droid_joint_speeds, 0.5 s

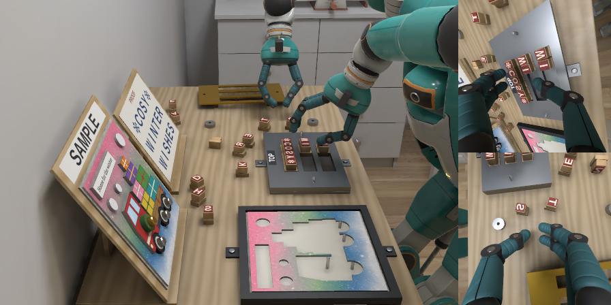R joints 94 91 -70 131 104 -51 73, 416 -155 895, 11 50 -86, 97 -24 -2, 13, tips 0 -15 146, 12 14 147, -12 15 147. L joints 127 65 -94 141 -107 64 -105, 397 64 906, 35 -23 -91, -74 53 -41, 42, tips 0 5 143, 12 -54 147, -12 -53 146. Torso joints 398. Base. Camera 759 965 1408, -17 -86 -49, -98 20 -1

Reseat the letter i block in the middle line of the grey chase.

[0.00, 0.00, 0.00, 0.00, 0.00, 0.00, 0.00, 0.90, 0.000, 0.000, 0.000, 0.000, 0.000, 0.000, 0.000, 0.000, 0.000, -0.03, -0.03, -0.02, 0.03, -0.07, 0.01, 0.05, 0.70, 0.000, 0.000, 0.000, 0.000, 0.000, 0.000, 0.000, 0.000, 0.000, 0.000, 0.000, 0.000, 0.000]
